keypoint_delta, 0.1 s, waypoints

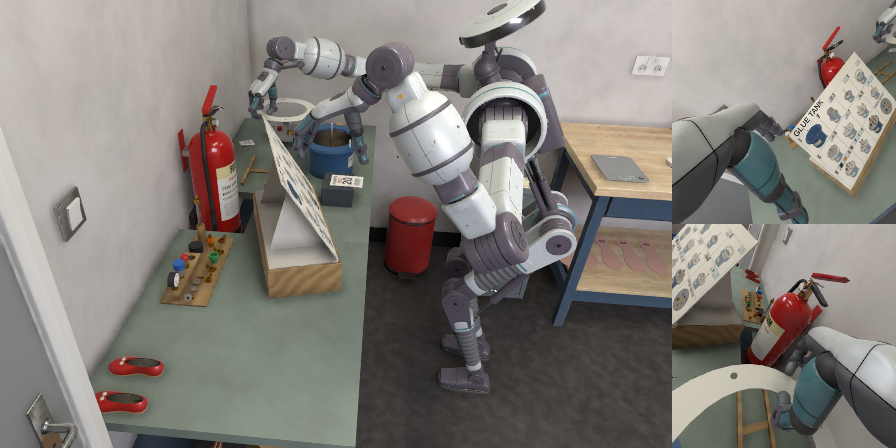R -243 762 1809, -2 100 -4, -62 -4 -78, 16, tips 24 32 134, 26 82 135, 9 54 88. L 8 542 1091, -1 100 0, 97 1 -24, 119, tips 21 14 152, 30 -130 154, 6 -130 154. Base. Camera 1006, 2 56 83, 100 -3 0

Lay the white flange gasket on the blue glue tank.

R520466519502499493495500513t500501498i501496499m500500500 L500500500501500499502501499 B500500500
